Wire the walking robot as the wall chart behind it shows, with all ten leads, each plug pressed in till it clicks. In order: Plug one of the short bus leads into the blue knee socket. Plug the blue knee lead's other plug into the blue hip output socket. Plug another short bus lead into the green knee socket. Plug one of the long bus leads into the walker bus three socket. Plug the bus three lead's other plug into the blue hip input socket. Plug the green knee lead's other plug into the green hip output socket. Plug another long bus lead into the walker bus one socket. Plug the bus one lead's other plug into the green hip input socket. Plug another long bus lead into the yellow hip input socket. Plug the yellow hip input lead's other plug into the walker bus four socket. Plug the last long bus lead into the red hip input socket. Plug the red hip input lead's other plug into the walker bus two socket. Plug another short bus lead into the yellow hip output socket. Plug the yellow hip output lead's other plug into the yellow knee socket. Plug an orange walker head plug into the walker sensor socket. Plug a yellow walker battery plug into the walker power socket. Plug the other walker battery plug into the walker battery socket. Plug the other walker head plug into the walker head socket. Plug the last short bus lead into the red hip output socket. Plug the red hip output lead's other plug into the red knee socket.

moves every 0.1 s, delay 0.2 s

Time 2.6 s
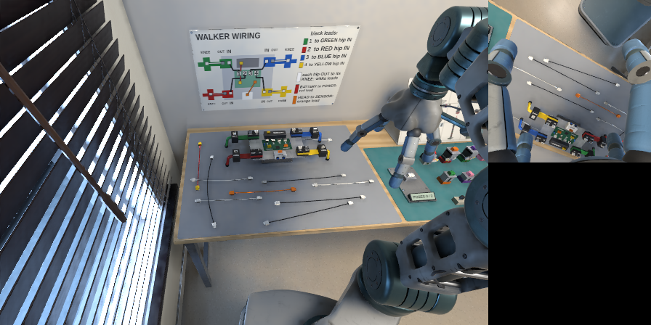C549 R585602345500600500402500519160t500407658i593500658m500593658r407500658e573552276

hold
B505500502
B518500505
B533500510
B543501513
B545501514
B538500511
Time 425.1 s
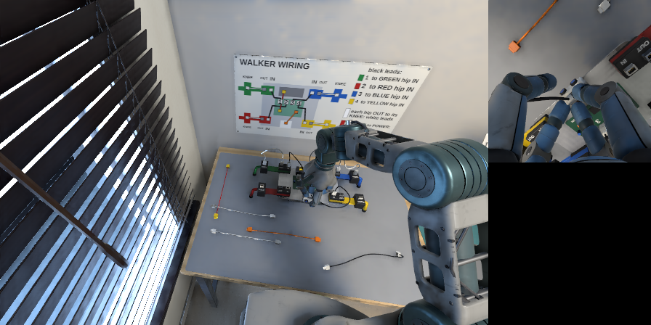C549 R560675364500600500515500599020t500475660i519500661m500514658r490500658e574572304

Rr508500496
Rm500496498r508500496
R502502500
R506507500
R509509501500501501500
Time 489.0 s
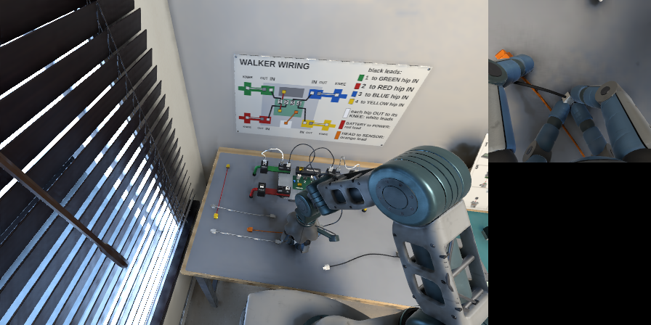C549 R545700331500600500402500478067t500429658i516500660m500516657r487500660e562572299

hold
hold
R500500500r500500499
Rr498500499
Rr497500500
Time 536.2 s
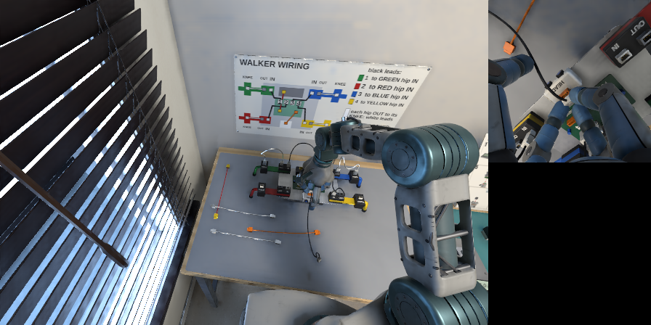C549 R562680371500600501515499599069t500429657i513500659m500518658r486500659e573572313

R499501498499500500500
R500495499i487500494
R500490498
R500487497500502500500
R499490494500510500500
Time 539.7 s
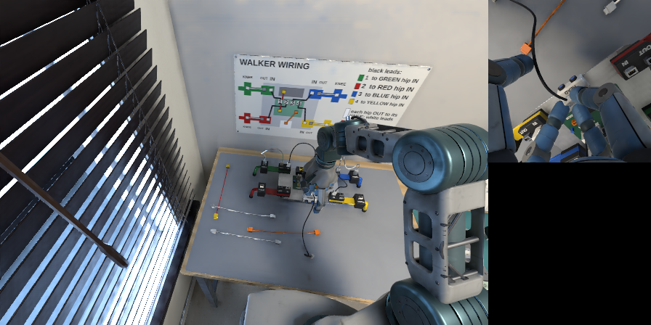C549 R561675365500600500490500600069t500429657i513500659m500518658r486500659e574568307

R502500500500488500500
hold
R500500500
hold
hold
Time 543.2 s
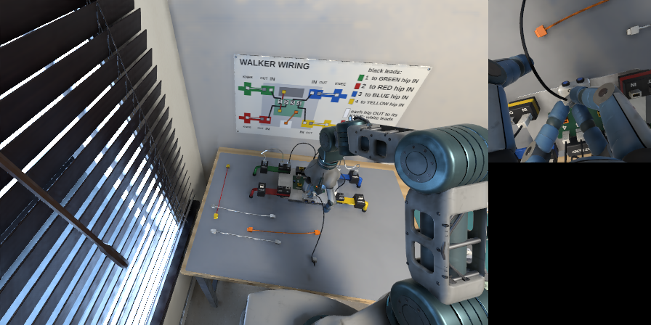C549 R563675365500600500463500593069t500429657i513500659m500518658r486500659e574567307

hold
hold
hold
R501500500500492500500e501502499
R502500501500485499500
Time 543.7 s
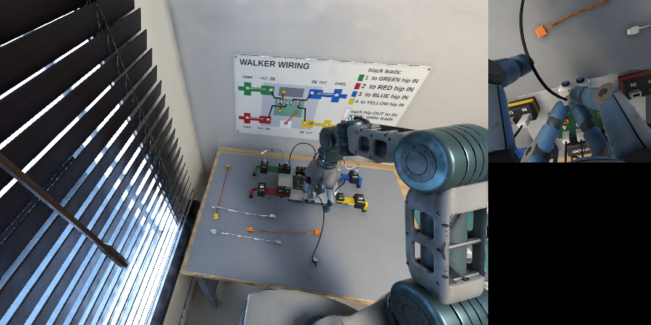C549 R563675365500600500463500593069t500429657i513500659m500518658r486500659e574567307

R502499501500482500500
R502500501500482500500
R502500501500489500500
R501500500500496500500
hold
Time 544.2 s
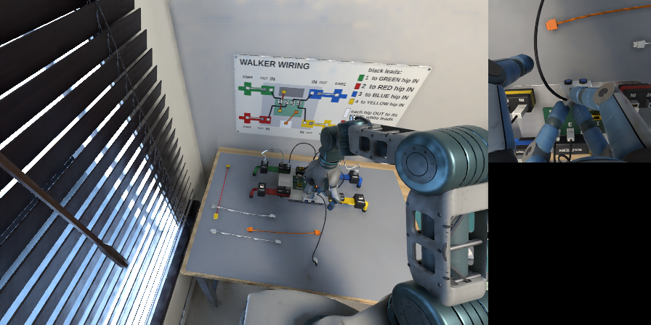C549 R564675365500600500440500580069t500429657i513500659m500518658r486500659e575568307

hold
hold
hold
hold
hold
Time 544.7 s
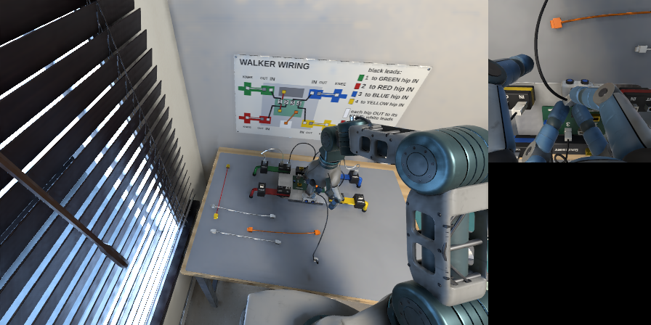C549 R564675365500600500439500579069t500429657i513500659m500518658r486500659e575568307

hold
Rt500519500i493500497m500496500r507500497
Rt500520502i490500496r511500496
Rt500514503i487500493r511500495
Rt500511503i486500493m500497499r513500494
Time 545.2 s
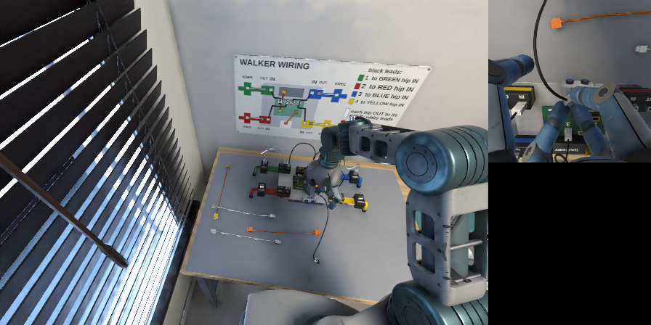C549 R564675365500600500439500579053t500444658i514500659m500516658r486500659e575568307

Rt500513502m500496498r514500493
Rt500516500i486500493m500494498
Rt500517499m500493497
Rt500517498m500493497
hold
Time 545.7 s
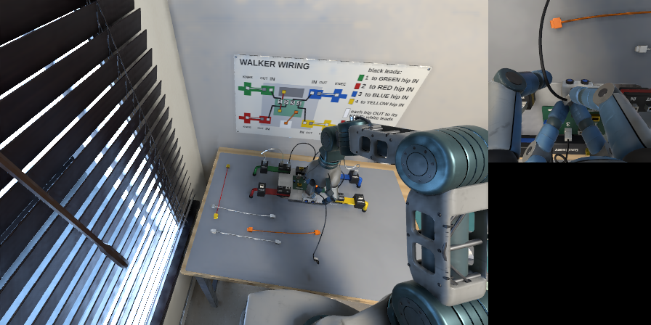C549 R564675365500600500439500579033t500462661i513500659m500514658r486500660e575568307

hold
hold
hold
hold
R498501497500515500500
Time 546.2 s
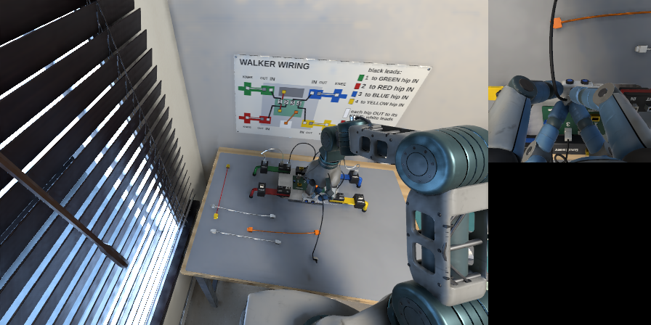C549 R564675365500600500439500579017t500476659i513500659m500512657r486500660e575568307

R497503495500530500500
R495504496500536500500
R494504497500536500500e498502498
R494502499500536500500
R495499500500533500500
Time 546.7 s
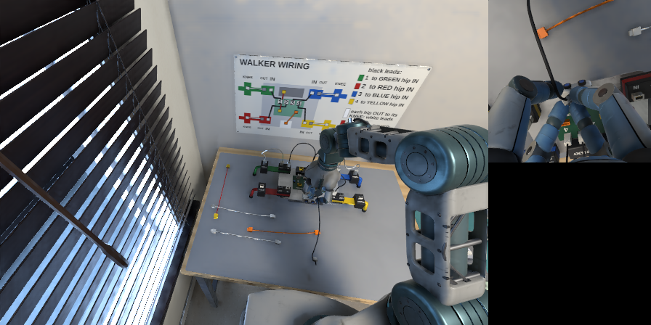C549 R562676363500600500483500599017t500476659i513500659m500512657r486500660e574568307

R497502501500521501500
R499506500
R501505502
R501503505
R500501506
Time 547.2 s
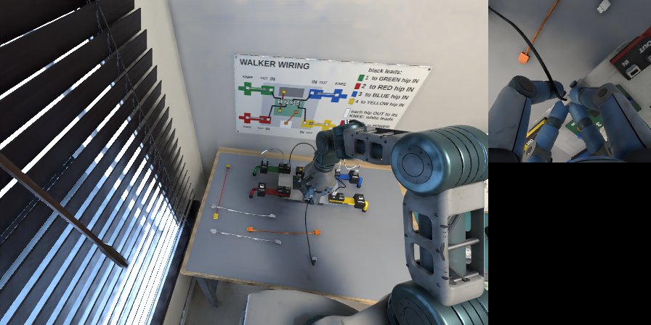C549 R560678364500600500515500599017t500476659i513500659m500512657r486500660e573569308

R501500506
R501501505t500506498i494500497m500503501r508500496
R501502505i491500495m500506501r511500494
R500502504i488500494m500505502r513500494
R500502504i486500493m500507503r514500493
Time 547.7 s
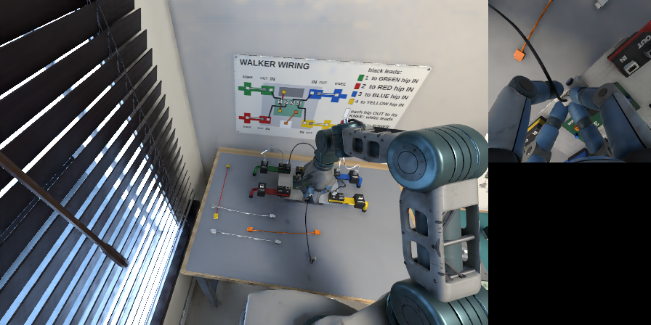C549 R561678366500600500515501599012t500480658i514500659m500511656r486500659e573570310

R501501503m500502501
Rm500499500
hold
hold
hold
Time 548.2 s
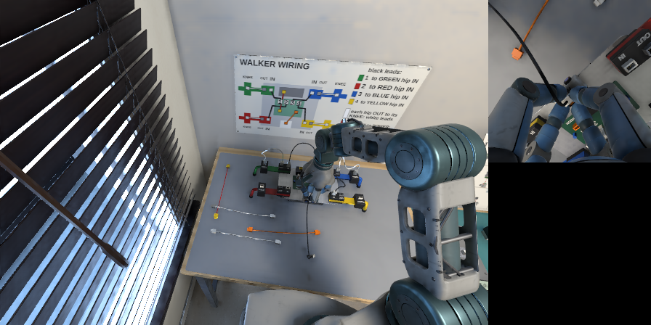C549 R561679367500600500515501599015t500482657i514500659m500515658r486500659e573570311

Rt500504500i496500498m500494499r504500498
Rt500505500
Rt500502500m500494499
R500501501t500499500m500495500
Rm500495500
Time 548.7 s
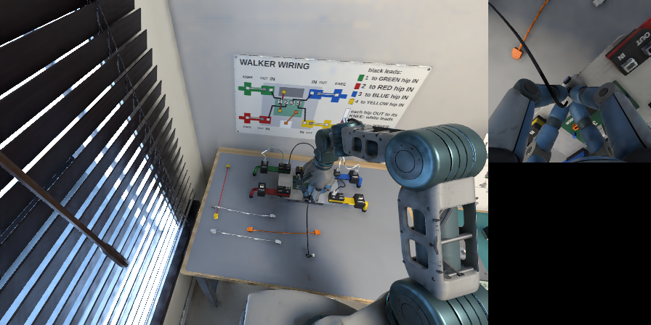C549 R561678367500600500515500599008t500484658i514500659m500511658r486500659e573570311

Rt500501500m500498500
Rt500510495i482500490m500487491r518500490
Rt500519490i470500481m500475482r530500481
R500499499t500524485i461500472m500466473r539500472
R500495498i462500472
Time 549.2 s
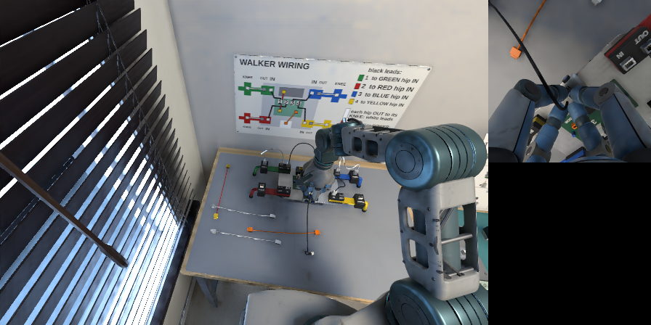C549 R561678368500600500515500599004t500485657i514500659m500508657r487500659e573570311

R500490498
R500487499m500468475
R500490501
R500495501
hold
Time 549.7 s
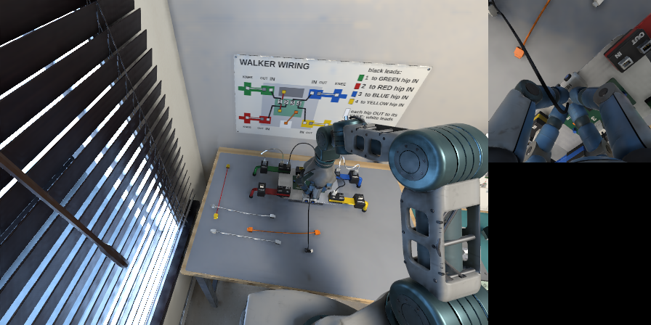C549 R561674367500600500515500599002t500486656i513500659m500508657r487500659e574568309

hold
hold
hold
Rt500520489i506500500r494500500
hold
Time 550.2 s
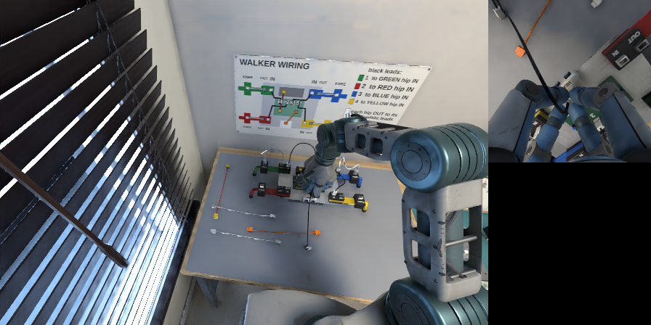C549 R561674367500600500515500599002t500486656i513500659m500508657r487500659e574568309

Ri506500500r494500500
Rt500520488i506500500r494500500
Ri506500500r494500500
Ri506500500r494500500
Ri506500499r493500500
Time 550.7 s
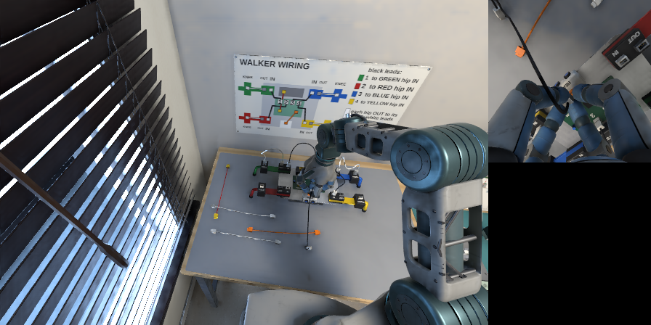C549 R561674367500600500515500599002t500486657i520500658m500508657r480500659e574568309

hold
hold
hold
hold
R491494503i510500501r498500500
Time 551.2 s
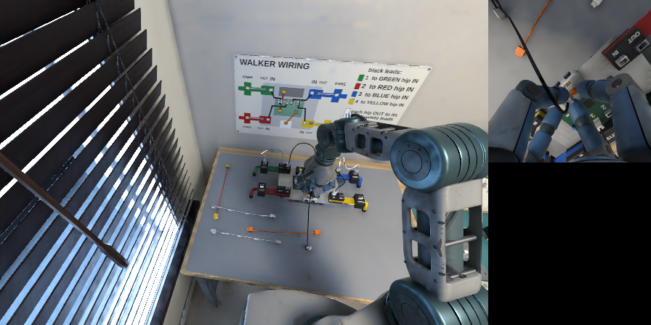C549 R561674367500600500515500599002t500486657i526500657m500508657r473500659e574568309

R480490507
R466492512i510500501
R458497515i511500501
R462495514i511500501
R473492510
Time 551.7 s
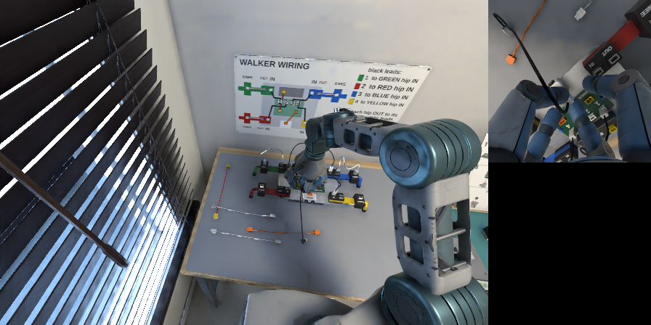C549 R548671372500600500515500599002t500486657i538500659m500508657r471500659e567569313

R487493505
Re499502500
hold
hold
hold
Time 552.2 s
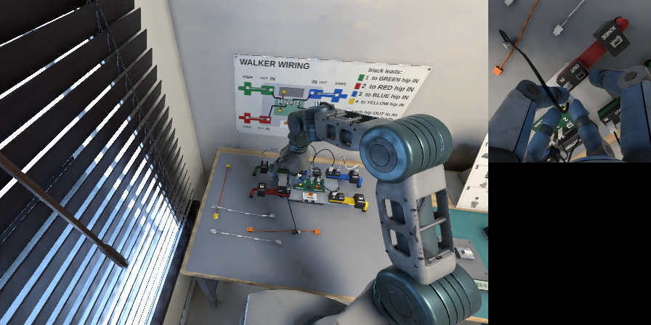C549 R541668375500600500515500599002t500486657i546500659m500508657r471500659e563570315

R500506499
R501512499500501499500
R501514500
R500512500
R500508500
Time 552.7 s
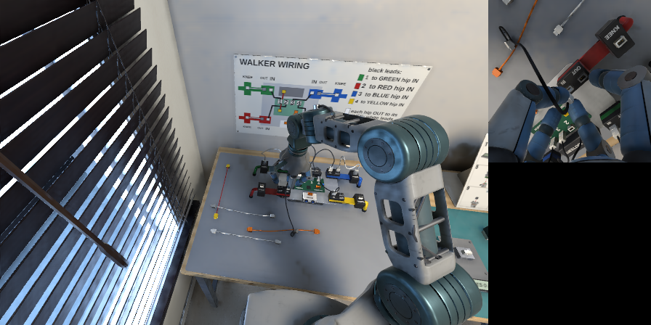C549 R541672374501600500516500599002t500486657i546500659m500508657r471500659e563571316

R500506500
R500506500
R500506500
R500506500
R500507500
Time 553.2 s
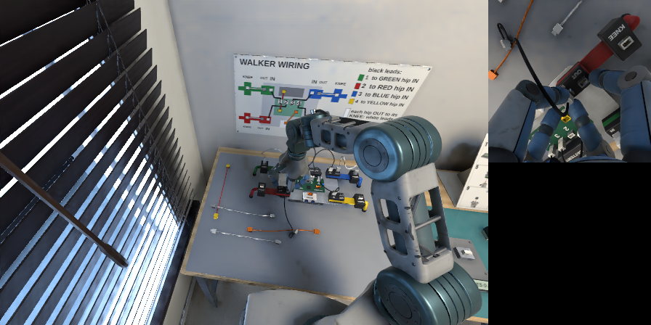C549 R541675375501600500516500599002t500486656i546500659m500508657r471500659e562572317

R501508500
hold
hold
hold
R500502499
